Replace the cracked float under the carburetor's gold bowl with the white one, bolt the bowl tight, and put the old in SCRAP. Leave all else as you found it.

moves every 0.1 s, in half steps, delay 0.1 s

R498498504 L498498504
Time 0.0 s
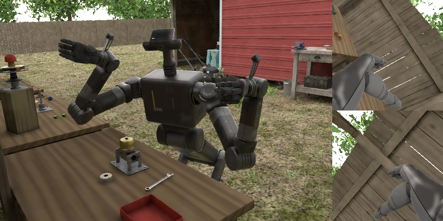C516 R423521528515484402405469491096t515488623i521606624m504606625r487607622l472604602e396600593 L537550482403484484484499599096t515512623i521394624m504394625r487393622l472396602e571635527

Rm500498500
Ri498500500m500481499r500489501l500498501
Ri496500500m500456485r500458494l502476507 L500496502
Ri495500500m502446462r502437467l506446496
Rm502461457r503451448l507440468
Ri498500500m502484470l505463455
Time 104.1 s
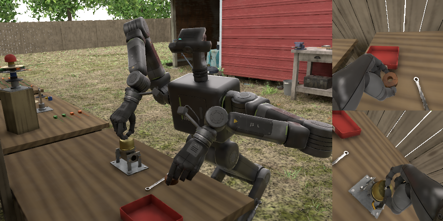C516 R461605512501600499433501426000t515537605i523557607m507545563r490543556l478542550e469509594 L502616455457588519541500591024t515482624i515431625m507455563r490457556l478458551e611589460

R502500502502624502500e471546408
R502500502502624502500e458562403
R502500504502626502500e450578402
R504500504504626502500i503488493e457580409
R504500504504624500500e472576420
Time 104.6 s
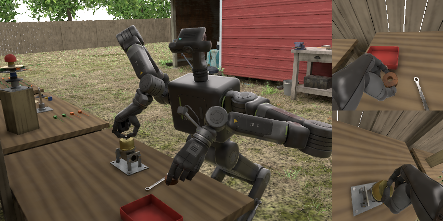C516 R461605512501600498401501516000t520537605i518558608m507545563r490543556l478542550e462520575 L502616455457588519541500591024t515482624i515431625m507455563r490457556l478458551e611589460

R504500502502608500500t501509495i499492495e475568436
R500500500502568502500t500501499i493500499
R500500504502530500500t500498500i494501500
R504500506502508500500t500497501i499501500
R504498506t500496501i499502500
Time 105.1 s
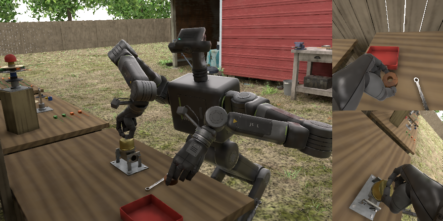C516 R462605512500600499435501576000t520538605i519559608m507545563r490543556l478542550e457532563 L502616455457588519541500591024t515482624i515431625m507455563r490457556l478458551e611589460

Rt500496501i499503500
Rt500496500i499504500
Ri499502500
R498498504500496500500t499498500m500499505r500498504l500498504
R498498504500462500500m500499506l500499503
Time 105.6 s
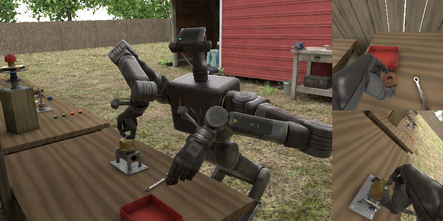C516 R462605512500600500436500577006t520533606i518563608m507545563r490543556l478542550e457533563 L502616455457588519541500591024t515482624i515431625m507455563r490457556l478458551e611589460

R498498504500418500500t498499501m500500506r500498506l501498505
R498498504500386500500m500500506
R496498506498376500500m500500505r500500504l500500502
R496496504498378500500m500499503r500500502l500500502e448490574
R496496502500378500500t500499500m500500502r500500502
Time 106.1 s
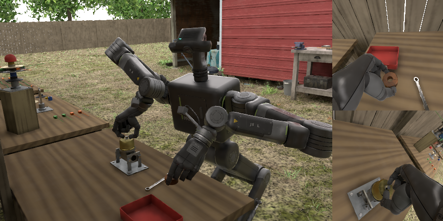C516 R462606512500600500403500524008t518531606i518563608m507544572r490541563l479539556e451530571 L502616455457588519541500591024t515482624i515431625m507455563r490457556l478458551e611589460

R498498502500378500500r500500502l500500502
R498498502500378500500l500500502e423532594
R498498502498376500500
R498498500498378500500e427558594
R498498500498386500500
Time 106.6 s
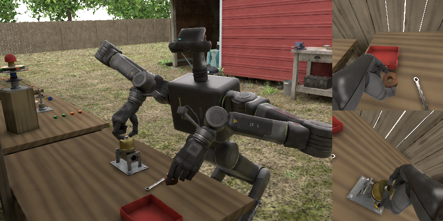C516 R461605512500600501428500431008t518530606i518563608m507544574r490541566l478539559e434535592 L502616455457588519541500591024t515482624i515431625m507455563r490457556l478458551e611589460

R498498500500394500500l501500500
R498500500500400500500
R498498498500404498500
R498498498500406498500e460596501
R500498498500400500500e460624477
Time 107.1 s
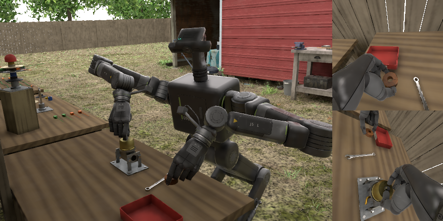C516 R461606512500600501507501400008t518530606i518563608m507544574r490541566l479539559e422551605 L502616455457588519541500591024t515482624i515431625m507455563r490457556l478458551e611589460

R500500502500394500500e470632452
R500502502500386500500
R502498500500382500500
R504498500498378500500
R506498502498376500500e530518397
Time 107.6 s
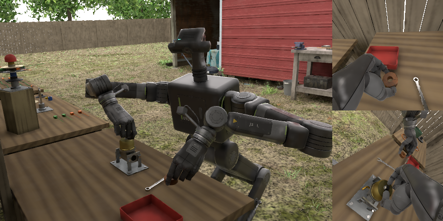C516 R461606511500600501580501440008t518530606i518563608m507544574r490541566l479539559e417574594 L502616455457588519541500591024t515482624i515431625m507455563r490457556l478458551e611590460

R504498502500374500500e540498397
R504498502500376500500
R504498502500378500500e555480404
R504500504500378502500e560452415 Lt499489498i502512497
R502498504500380502500e567404435
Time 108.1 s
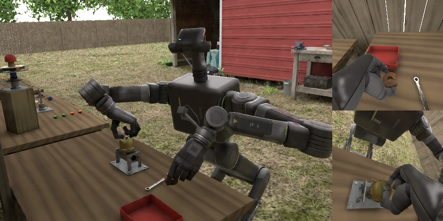C516 R462606511501600500593499536008t518530606i518563608m507544574r490541566l479539559e426576571 L502616455457588519541500591024t515482624i515431625m507455563r490457556l478458551e611590460

R502498506500384502500e576374450
R498496506500402502500t500504500i501496500e578376468
R498496506500436502500t500505500i501495500e555422480
R498498504500472500500i501495500
Ri501495500
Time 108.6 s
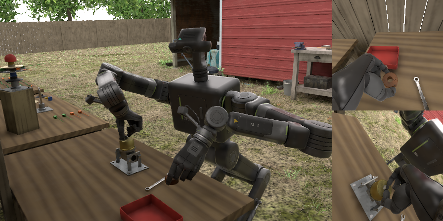C516 R463605512500600501536500593004t518533606i518560608m507544574r490541566l479539559e442553560 L503616455457588519541500591024t514482624i515431625m507455563r490457556l478458551e611590460

R498500502t500501500i501495500 Lt501487498
R500500502498500500500t500502500i500500499
Rt500503500
Rt500502498i500495497
R498498502t501507495i502488495m500500497r500500498l500500498
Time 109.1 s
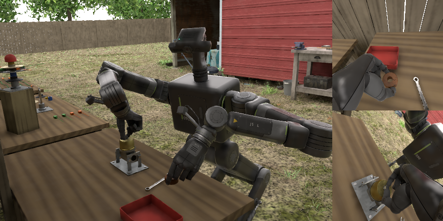C516 R462605512500600500533500595000t518537607i519559608m507544574r490541566l479539559e442552560 L502616455457588519541500591024t514482624i515431625m507455563r490457556l478458551e611589460

R498498502500532500500t501512492i503484491r500500497e493498511
R498498500500576500500i503484491m500500497l501500497
R496498498500610500500t501513492i502484490m500500497r500500497
R496498498500622500500m500500497r500500497l501500498e441516567
R496500500500624500500m500500497r500500497l500500498e428532584 Lt502488498
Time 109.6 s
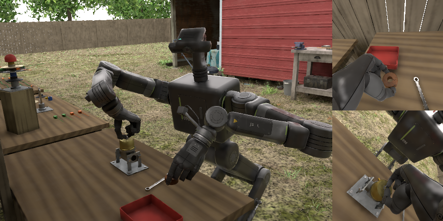C516 R462605511500600500573500568000t517537606i519557608m507544570r490541562l479539556e438553565 L502616455457588519541500591024t514482624i515431625m507455563r490457556l478458551e611589460

R496500500498626500500m500500497r500500497l500500498e425548596
R496500502498626498500 Le500496500
R496498502498628498500m500500497r500501497l500501498
R496498502500626500500
R496498504500624500500m500500497l500501498e492454601
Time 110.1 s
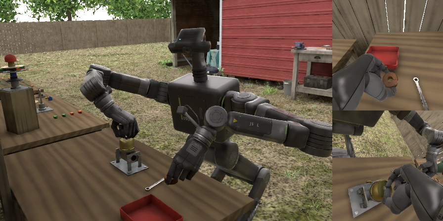C516 R461605511499600500597501475000t517536606i519556608m507544565r490541558l479540553e424557587 L502616455457588519541500591024t515482624i515431625m507455563r490457556l478458551e611589460

R498498504500622498500m500501498r499501499
R498498506498614498500e534410572 L500498502
R500498506498610498500
R502500506498602500500t503514492r500501499l500501499e598362519
R504500506500600500500
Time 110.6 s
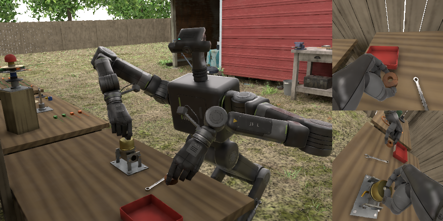C516 R461606511500600500544500410000t517536606i519556608m507545563r490542557l479541551e428540605 L502616455457588519541500591024t515482624i515431625m507455563r490457556l478458551e611589460

R504500506500590500500
R504498506500580500500
R504498506500572502500e641424457
R504498506500574502500e605456460
R504500506500582500500e569478461
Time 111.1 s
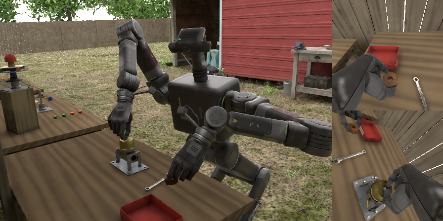C516 R460605512500600500475500403000t516536606i519556608m507545563r490543556l478542550e461512600 L502616455457588519541500591024t515482624i515431625m507455563r490457556l478458551e611589460

R506500504500592500500e545492454
R506500504500606500500e518508444
R506500502500616500500e493524430
R508500501500620500500e475540416
R508500499500624500500e463556407
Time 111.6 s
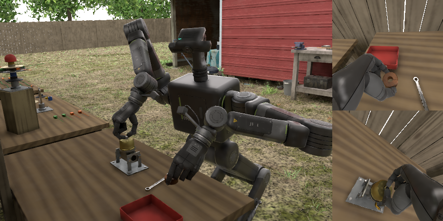C516 R461606513500600500410500457000t517536606i519556608m507545563r490543556l478542550e469511589 L502616456457588519541500591024t515482624i515431625m507455563r490457556l478458551e611589460

R508500499500624500500e452570403
R508500497500624500500e445584406
R508500497502624500500e463576417
R506500496502622498500t503512493i502487491e468578426
R506500496502590498500t501505498i501494497e476560450
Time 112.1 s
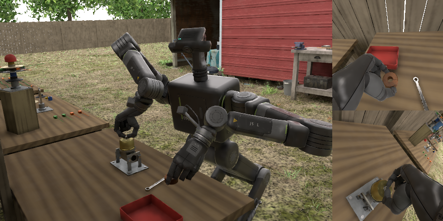C516 R462606513500600500415500553000t517536606i519556609m507545563r490543556l478542550e459526569 L502616456457588519541500591024t515482624i515431625m507455563r490457556l478458551e611589460

R504500496500546500500t500499500i499500500
R502500498500516500500t500498500i499500499
Rt500496501i500501500
Rt500496500i500501499
Rt500495501i499504499m500500501
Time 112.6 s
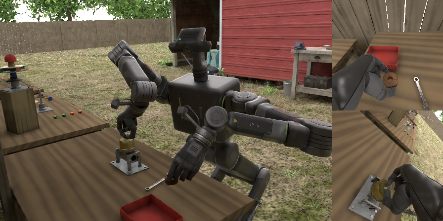C516 R462606512499600500436500577003t516534606i519559609m507545563r490543556l478542550e457533563 L502616455457588519541500591024t515482624i515431625m507455563r490457556l478458551e611589460

Ri499506499m500499505r500497503l500499501
R500498504t501498500i499505499m500498507r500498506l501498505
Rt501500500i500502500m500499507r500499505l500498504
R500496506t501500500i500499500m500500506r500500503l501499506
Rr500500502
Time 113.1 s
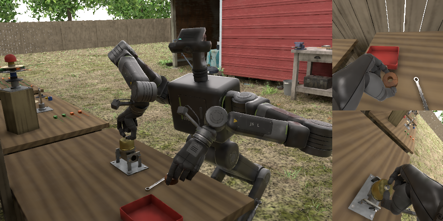C516 R462606512500600500436500577008t517531606i518565608m507543571r490541561l478540555e456533563 L502616455457588519541500591024t515482624i515431625m507455563r490457556l478458551e611589460

Rr500500502l501500504
Rm499500501r500500502l500500502
Rr500500502
Rm500500501r500500502
R498498504500482500500r500500502
R498498504500442500500
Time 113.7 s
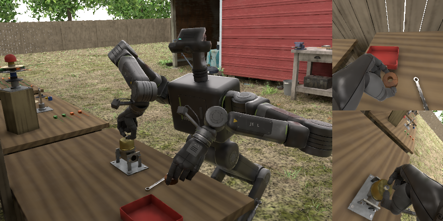C516 R462606512500600500436500577008t518530606i518564608m506543574r490540565l479539559e456533563 L502616455457588519541500591024t515482624i515431625m507455563r490457556l478458551e611589460

R496498504498404500500
R496498506500384500500
R496498504500380500500e457486566
R498498502500382500500
R498498502500384500500
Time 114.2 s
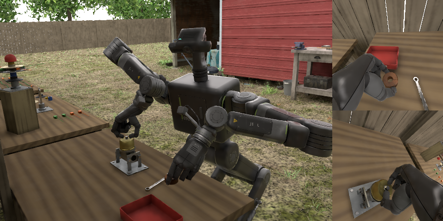C516 R461606513500600500400500507008t518530606i518564608m506543574r490540566l479539559e450530573 L502616456457588519541500591024t515482624i515431625m507455563r490457556l478458551e611589460

R498498502500384500500e430518586
R498498502500384500500
R498498502500382500500e425546594
R498498502500384498500
R496498500498388498500e438568579
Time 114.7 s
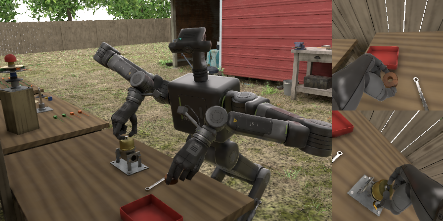C516 R461606513500600501437500422008t518530606i518564608m506543574r490540566l479539559e434535593 L502616455457588519541500591024t515482624i515431625m507455563r490457556l478458551e611589460

R498498500498392498500
R498498500498398500500
R500498498500402500500
R500498498500402500500e458606495
R500500498500398500500e462622473
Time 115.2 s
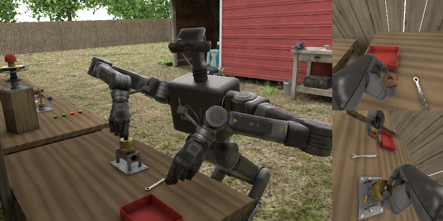C516 R461605512500600500517500401008t518530606i518564608m506543574r490540566l479539559e422551606 L502616455457588519541500591024t515482624i515431625m507455563r490457556l478458551e611589460

R498502502500392498500
R500498502500386500500
R504498502500382500500
R506498500498380500500
R504500500500380500500e528524398
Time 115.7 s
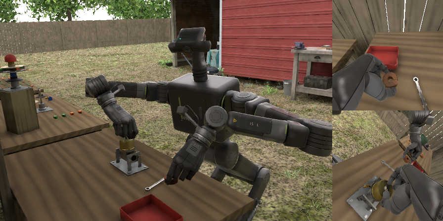C516 R461606512500600501587500451008t518530606i518564608m506543574r490540566l479539559e417572595 L502616456457588519541500591024t515482624i515431625m507455563r490457556l478458551e611589460

R504498502500380500500e538502397
R502498502500382500500e546490400
R504496504500382500500
R502498504500384502500e556470417
R502500504500386502500e561428433
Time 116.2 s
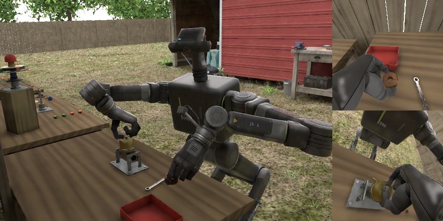C516 R462605511501600500590499544008t518530606i518564608m506543574r490540566l479539559e426574572 L502616455457588519541500591024t515482624i515431625m507455563r490457556l478458551e611589460

R500498504498388502500e570382450
R502498506498386502500e585366461
R500496506500396502500t500504500i500496500e582388472
R498498506500432500500t500505500i501495500e555436480
R498496504500470500500i501495500
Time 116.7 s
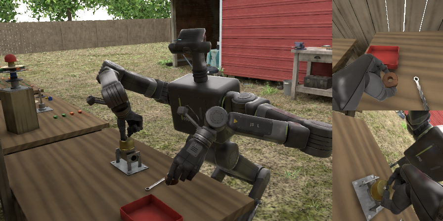C516 R463606512500600500529500596007t518531606i518563608m506543574r490540566l479539559e443551560 L502616455457588519541500591024t515482624i515431625m507455563r490457556l478458551e611589460

Ri501495500
R498500502500498500500t500501500i500495500
Rt500496500i500497500
Rt501501498i501496497m500500499r500500499
R500498502500502500500t501508496i502491494m500500497r500500497l500500498
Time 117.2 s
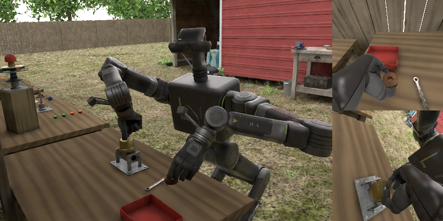C516 R462605512500600500516500599002t517534606i518557609m506543574r490540566l479539559e445548560 L502616455457588519541500591024t515482624i515431625m507455563r490457556l478458551e611589460

R500500500500532500500t502514493i503486491l501500497
R498498500500572500500m500500497r500500497e479506518
R498500500498604500500t501514493i503485491m500500497r500500497l501501498
R498500500498618500500m500500497r500500497l500500498e440526551
R498500500500620500500m500500497r500500497l500500498
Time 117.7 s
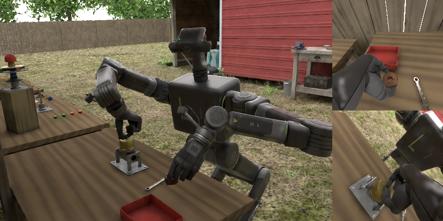C516 R462605512499600500558501581000t518536605i519557608m507543569r490540561l479540556e442549563 L502616455457588519541500591024t515482624i515431625m507455563r490457556l478458551e611589460

R496500500500620498500m500500497r500500497l500500498e424546576
R496500500500620498500e423558588 Le502498500
R496500502498622498500m500500497r500501498l500501498e427558598
R496500502500622500500
R496500504500622500500
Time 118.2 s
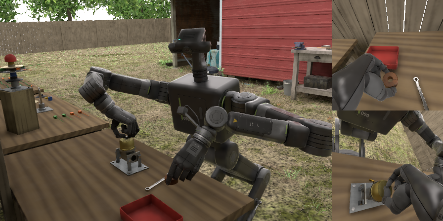C516 R462605511500600500600500508000t517536606i519557608m507544566r490540558l479540553e425559581 L502616455457588519541500591024t515482624i515431625m507455563r490457556l478458551e611589460

R496500504500620500500i503484490m500501498r499501499l500501499e486460603
R498500506498620500500
R498500506498616500500e522420577
R498500506498608498500m500501500r500501499l500500499e540406555
R500500506498600498500
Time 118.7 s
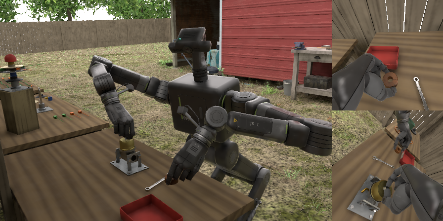C516 R461605511499600500556501417000t517536606i519556609m507545563r490542557l478542552e423550602 L502616455457588519541500591024t515482624i515431625m507455563r490457556l478458551e611588460

R502502506500594500500e589374509
R502502506500590500500
R502502506500590500500e648364469
R503502508500590500500
R503502508500592500500e642416447
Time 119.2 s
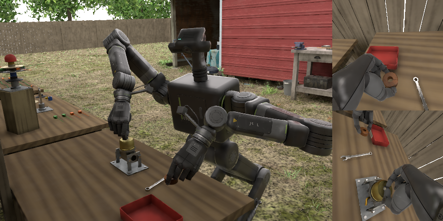C516 R460605512500600500491500400000t517536606i519556609m507545563r490542556l478542551e444522604 L502616456457588519541500591024t515482624i515431625m507455563r490457556l478458551e611588460

R505502508500602500500e588462445
R504502506500610500500e535498439
R504502506500618500500e502522426
R506502504500620500500e481538413
R506502504500620500500e469554406
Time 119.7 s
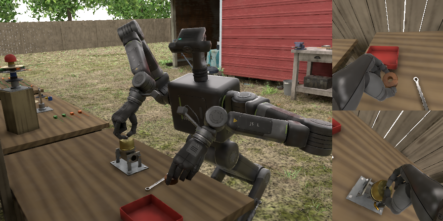C516 R461605513500600499414500448000t517536606i519556609m507545563r490542556l478542551e463513591 L502616455457588519541500591024t515482624i515431625m507455563r490457556l478458551e611588460

R506502504502618500500e460570403
R506502502502618500500e469574404
R506502502502618500500
R506502502500620500500
R506502500500612500500t502510494i502488492e505546439
